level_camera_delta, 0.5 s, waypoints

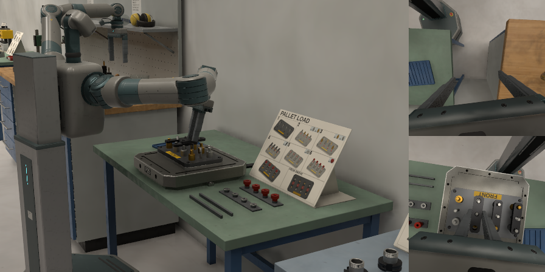R -49 542 2176, -23 97 -12, -47 0 88, 30. L -461 309 2979, 0 100 0, -63 0 78, 128. Base. Camera 703, 0 24 97, 100 0 0

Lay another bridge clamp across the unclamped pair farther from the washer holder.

R500514501500499500490 L500500500500500500500 B500500500
